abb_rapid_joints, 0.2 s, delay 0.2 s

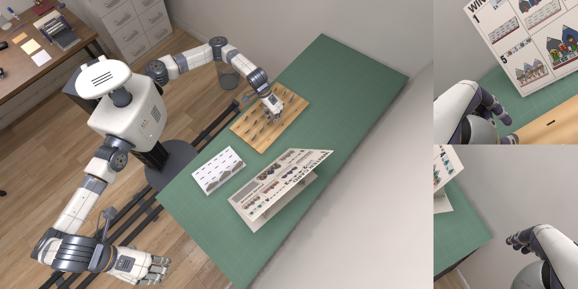R joints 11 96 35 102 97 -98 16, 402 -479 1164, 0 0 -100, 100 0 0, 96, tips 15 -12 123, 21 106 124, 4 106 125, -13 107 122, -28 104 102. L joints 79 52 -68 96 71 -63 20, 642 220 943, 9 -6 -99, -91 40 -11, 4, tips 15 -33 124, 16 -61 125, 6 -44 74, -10 -40 66, -22 -39 60. Torso joints 586. Base. Camera 629 -346 1877, -19 35 -92, 94 32 -8
T_ROB_R: MoveAbsJ [11.5,96.2,34.7,102.4,97.5,-97.6,16.0], vmax, fine, tool0;
T_ROB_R: g_MoveTo 96.0;
T_ROB_R: Set_thumb [14.9,-11.9,123.1];
T_ROB_R: Set_index [21.1,105.6,124.2];
T_ROB_R: Set_middle [3.9,106.2,125.3];
T_ROB_R: Set_ring [-12.6,106.7,121.6];
T_ROB_R: Set_little [-28.1,104.4,102.2];
T_ROB_L: MoveAbsJ [79.0,52.0,-68.1,96.3,71.2,-62.5,20.3], vmax, fine, tool0;
T_ROB_L: g_MoveTo 3.9;
T_ROB_L: Set_thumb [15.0,-33.3,124.5];
T_ROB_L: Set_index [15.9,-60.9,125.2];
T_ROB_L: Set_middle [6.0,-43.6,74.0];
T_ROB_L: Set_ring [-9.8,-40.3,65.9];
T_ROB_L: Set_little [-21.6,-39.0,59.7];
Set_torso [586.0];
Set_base [0.0,0.0,0.0];

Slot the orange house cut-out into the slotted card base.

T_ROB_R: MoveAbsJ [11.4,96.8,34.7,102.0,97.9,-97.4,15.9], vmax, fine, tool0;
T_ROB_L: MoveAbsJ [80.1,55.1,-67.6,81.5,80.7,-60.1,2.5], vmax, fine, tool0;
T_ROB_L: g_MoveTo 3.7;
T_ROB_L: Set_thumb [15.1,-33.1,124.5];
T_ROB_L: Set_index [15.8,-60.8,125.1];
T_ROB_L: Set_middle [5.8,-43.1,73.3];
T_ROB_L: Set_ring [-10.0,-40.6,65.6];
T_ROB_L: Set_little [-21.6,-39.3,59.1];
Set_torso [583.5];
Set_base [-0.1,-0.1,0.0];
